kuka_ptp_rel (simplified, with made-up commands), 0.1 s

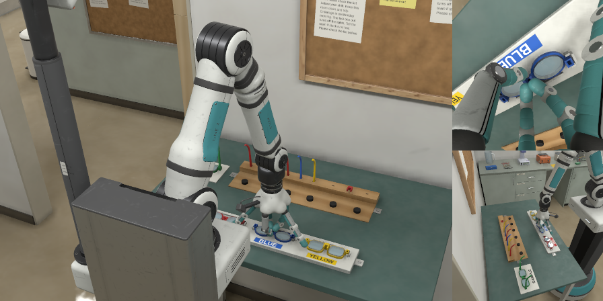R joints 12 21 140 0 19 -12, 386 -70 41, 0 0 -100, 100 -1 0, 5, tips 0 -14 146, 106 -34 135, 6 6 143, -6 6 143, -112 -37 130. Torso joints 731. Base. Camera -775 -559 1146, 74 40 -55, 44 -89 -5

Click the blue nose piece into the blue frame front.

PTP_REL {A1 -0.05, A2 -0.76, A3 0.07, A4 0.00, A5 0.69, A6 0.04}
GRIP(26.8)
SET_thumb({thumb_x 0.0, thumb_y -4.3, thumb_z 0.7})
SET_middle({middle_x 3.6, middle_y 5.9, middle_z 0.1})
SET_ring({ring_x -3.3, ring_y 6.0, ring_z 0.1})
